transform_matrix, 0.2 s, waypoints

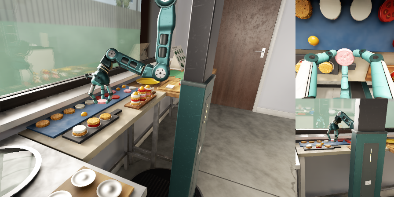R 348 151 66, 0 0 -100, -41 -91 1, 48, tips 0 -33 152, 28 16 152, -27 16 152. Base. Camera -292 851 426, 43 -83 -35, -88 -47 4
matrix: 0.910 -0.414 -0.003 0.348 -0.414 -0.910 -0.004 0.151 -0.001 0.005 -1.000 0.066; gripper: 0.048; thumb: 0.000 -0.033 0.152; index: 0.028 0.016 0.152; middle: -0.027 0.016 0.152
base: 0.000 0.000 0.000

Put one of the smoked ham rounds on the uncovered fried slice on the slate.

matrix: 0.921 -0.390 0.000 0.305 -0.390 -0.921 0.004 0.189 -0.001 -0.004 -1.000 0.068; gripper: 0.033; thumb: 0.000 -0.028 0.151; index: 0.022 0.012 0.150; middle: -0.022 0.013 0.150
